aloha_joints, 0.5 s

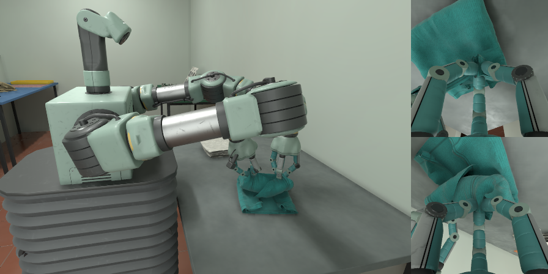R joints 108 24 -106 122 -132 84 152, 482 -44 95, 41 11 -90, -28 96 0, 3, tips 0 -11 143, 9 5 143, -8 4 143. L joints 105 -11 -119 48 -88 96 10, 583 -65 85, 0 5 -100, 98 -21 -1, 4, tips 0 11 144, 8 -5 142, -8 -5 143. Torso joints 261. Base. Camera 152 -730 473, 23 92 -32, 97 -23 2
[1.836, -0.188, -2.076, 0.830, -1.532, 1.681, 0.173, 0.03, 0.000, 0.011, 0.144, 0.008, -0.005, 0.142, -0.008, -0.005, 0.143, 1.882, 0.422, -1.858, 2.135, -2.296, 1.469, 2.655, 0.02, 0.000, -0.011, 0.143, 0.009, 0.005, 0.143, -0.008, 0.004, 0.143, 0.261, 0.000, 0.000, 0.000]

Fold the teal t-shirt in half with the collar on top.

[1.784, -0.234, -2.069, 0.790, -1.538, 1.637, 0.211, 0.07, 0.000, -0.008, 0.132, -0.013, 0.008, 0.126, 0.013, 0.008, 0.126, 1.852, 0.461, -1.933, 2.203, -2.401, 1.450, 2.715, 0.08, 0.000, 0.006, 0.133, -0.015, -0.008, 0.125, 0.015, -0.009, 0.125, 0.260, 0.000, 0.000, 0.001]
